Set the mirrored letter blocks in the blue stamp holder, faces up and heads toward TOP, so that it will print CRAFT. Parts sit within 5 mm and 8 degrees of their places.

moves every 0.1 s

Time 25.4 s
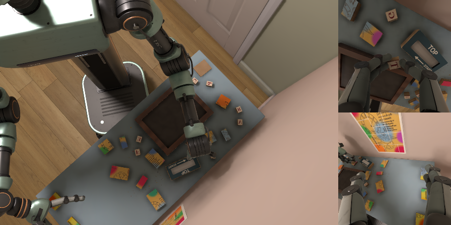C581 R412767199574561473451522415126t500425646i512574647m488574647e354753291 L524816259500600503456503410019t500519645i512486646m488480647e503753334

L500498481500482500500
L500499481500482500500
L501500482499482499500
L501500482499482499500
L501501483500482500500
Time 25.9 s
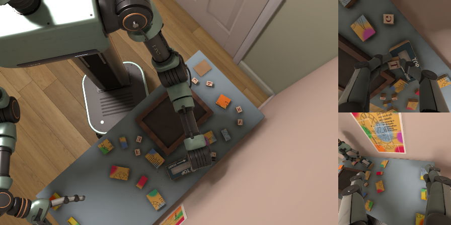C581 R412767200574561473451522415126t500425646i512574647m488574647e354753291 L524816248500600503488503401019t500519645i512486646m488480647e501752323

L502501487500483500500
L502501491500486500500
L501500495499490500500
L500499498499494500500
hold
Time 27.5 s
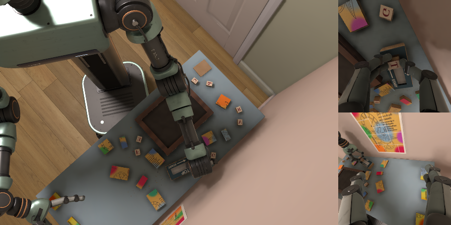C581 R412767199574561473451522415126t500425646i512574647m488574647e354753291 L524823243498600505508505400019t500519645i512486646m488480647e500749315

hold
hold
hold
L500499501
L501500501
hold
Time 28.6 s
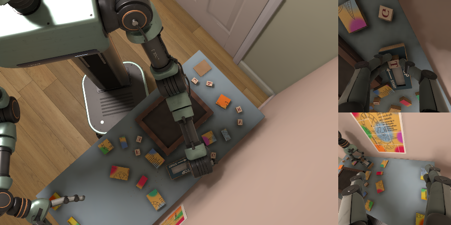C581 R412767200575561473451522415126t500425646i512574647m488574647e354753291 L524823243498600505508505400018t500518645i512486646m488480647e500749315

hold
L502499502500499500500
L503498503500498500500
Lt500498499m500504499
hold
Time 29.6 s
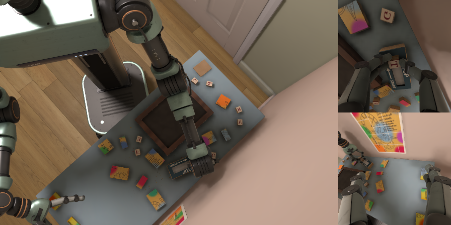C581 R412767200575561473451522415126t500425646i512574647m488574647e354753291 L525823244498600505510505401018t500518645i512486646m488480647e501749315

hold
hold
L501499502500499500500
L502499502
L502499502500499500500t500497499m500505499
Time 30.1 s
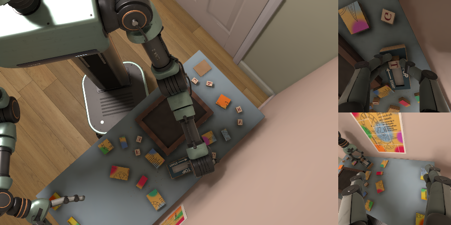C581 R412767199575561473451522415126t500425646i512574647m488574647e354753291 L526823244497600505511505401018t500518645i512486646m488480647e501749315

hold
hold
hold
hold
hold
hold
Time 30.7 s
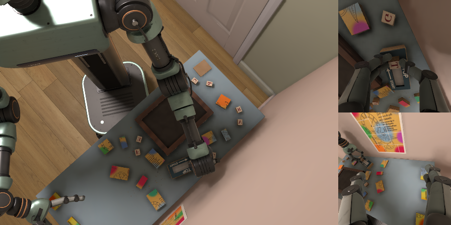C581 R412767200575561473451522415126t500425646i512574647m488574647e354753291 L526823244498600505512505401018t500518645i512486646m488480647e501749315

hold
hold
L501499502
L503499502500499500500
hold
hold
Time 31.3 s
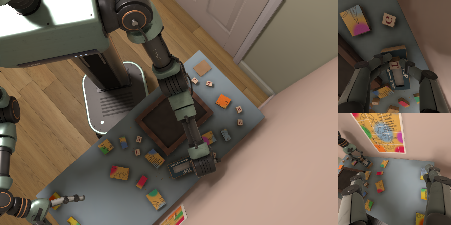C581 R412767200575561473451522415126t500425646i512574647m488574647e354753291 L527823244498600505512505401018t500518645i512486646m488481647e502748315

L500499502
hold
hold
L499500501
hold
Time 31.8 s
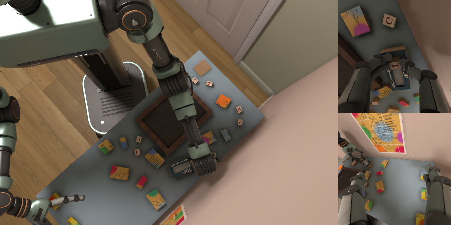C581 R412767200575561473451522415126t500425646i512574647m488574647e354753291 L527823244498600505512505401017t500518644i512486646m488481647e502748316

hold
hold
hold
hold
hold
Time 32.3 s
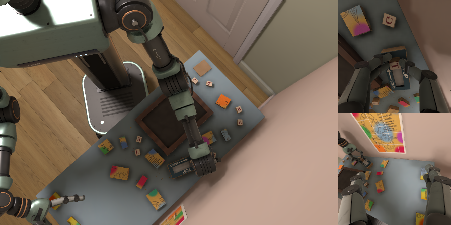C581 R412767200575561473451522415126t500425646i512574647m488574647e354753291 L527823244498600505512505401017t500518645i512486646m488481647e502748316

hold
hold
hold
hold
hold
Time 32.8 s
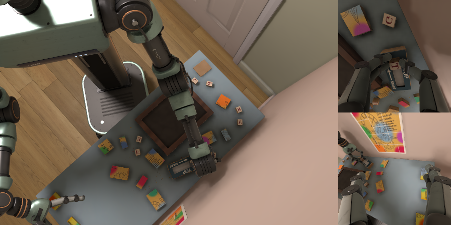C581 R412767200575561473451522415126t500425646i512574647m488574647e354753291 L527823244498600505512505401017t500518645i512486646m488481647e502748315

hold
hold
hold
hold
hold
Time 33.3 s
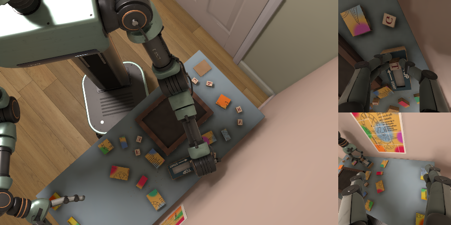C581 R412767200575561473451522415126t500425646i512574647m488574647e354753291 L527823245498600505512505401017t500518645i512486646m488481647e502748315

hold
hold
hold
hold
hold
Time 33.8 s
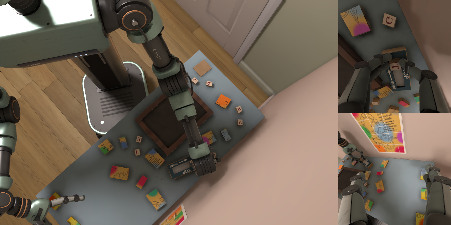C581 R412767200575561473451522415126t500425646i512574647m488574647e354753291 L527823244498600505512505401017t500518645i512486646m488481647e502748316

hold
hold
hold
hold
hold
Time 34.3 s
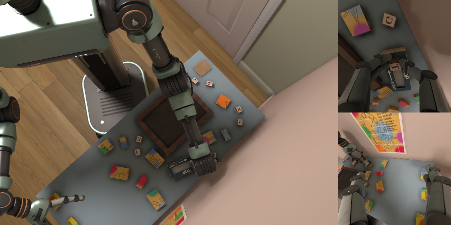C581 R412767200575561473451522415126t500425646i512574647m488574647e354753291 L527823245498600505512505401017t500518645i512486646m488481647e502748315

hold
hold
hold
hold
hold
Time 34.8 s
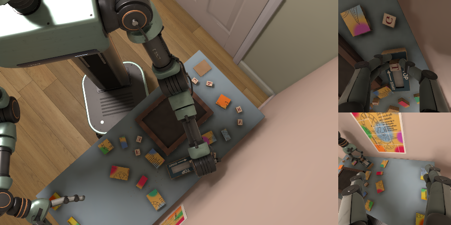C581 R412767200575561473451522415126t500425646i512574647m488574647e354753291 L527823245498600505512505401017t500518644i512486646m488481647e502749316

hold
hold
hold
Lt500497500
Lt500498500
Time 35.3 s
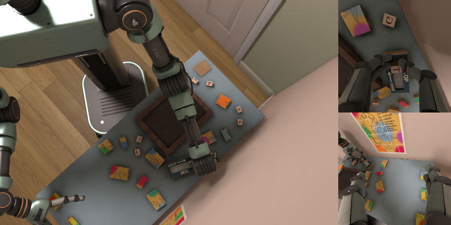C581 R412767199574561473451522415126t500425646i512574647m488574647e354753291 L527823245498600505512505401014t500516644i512486646m488483646e502749316

Lt500502501i500498501m500500501
Lm500499500
Li500498501
Lt500501501
hold
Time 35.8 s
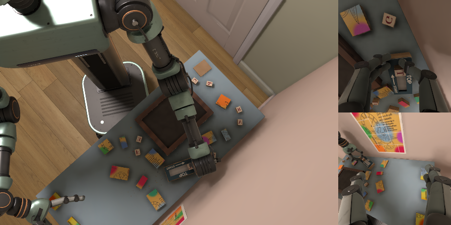C581 R412767200574561473451522415126t500425646i512574647m488574647e354753291 L527823244498600505512505401016t500518645i512484647m488483646e502748315

hold
hold
hold
hold
hold
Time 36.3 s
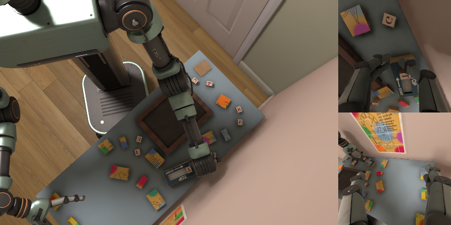C581 R412767200574561473451522415126t500425646i512574647m488574647e354753291 L527823245498600505512505401017t500517646i512484647m488483646e502749316

hold
hold
hold
hold
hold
